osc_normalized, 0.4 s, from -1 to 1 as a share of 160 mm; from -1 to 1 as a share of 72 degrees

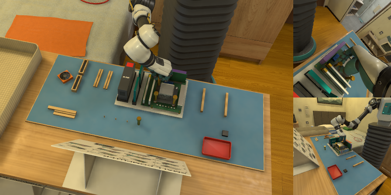R 456 -288 99, 0 0 -100, 5 100 0, 11, tips 15 32 124, 24 58 126, 7 58 125, -10 40 66, -21 39 59. Base. Camera 1211 -506 1113, -54 12 -83, 15 99 5

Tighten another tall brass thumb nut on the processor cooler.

[-0.009, -0.005, -0.002, -0.002, -0.001, -0.552, 1.00, 0.011, 0.037, -0.013, -0.004, -0.018, -0.008, -0.002, -0.022, -0.012, 0.000, 0.000, -0.022, 0.005, -0.001, -0.020, 0.000, 0.000, 0.000]
